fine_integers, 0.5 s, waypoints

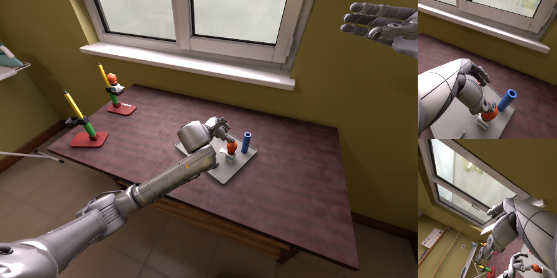R 532 -239 541, 12 99 8, 99 -12 -2, 104, tips 9 -10 133, 25 112 135, 7 113 135, -11 113 131. L 648 -25 125, 25 -68 -69, -93 -37 3, 50, tips 13 -19 133, 25 -85 135, 7 -85 136, -11 -44 71. Base. Camera 128 6 623, 70 7 -71, 9 -100 0
53217,-23936,54122,-12429,-10777,-13238,10370,876,-995,13308,2490,11223,13493,654,11267,13535,-1139,11306,13135,64792,-2492,12495,20941,-14102,8781,5002,1343,-1888,13345,2516,-8505,13527,701,-8516,13586,-1082,-4369,7096,0,0,0

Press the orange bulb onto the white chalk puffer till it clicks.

53605,-23896,54032,-12448,-10773,-13222,10370,877,-993,13308,2491,11222,13493,655,11266,13535,-1140,11305,13136,65092,-2401,11204,21229,-14419,8810,5966,1148,-984,13469,2611,-8448,13527,698,-8522,13582,-1080,-4305,7027,-2,1,-2
